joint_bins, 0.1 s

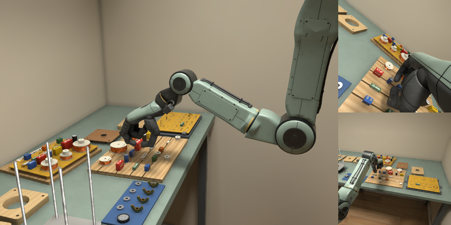R joints -1 -4 119 4 -74 -5, 555 44 73, 9 1 -100, 99 12 9, 4, tips 22 40 128, 24 74 130, 8 52 89, -13 49 80. Torso joints 669. Camera 57 906 503, 39 -87 -30, -91 -41 -1

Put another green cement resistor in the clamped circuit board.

125 127 126 126 131 130 10 128 128 128 128 128 128 128 128 128 128 128 128 128
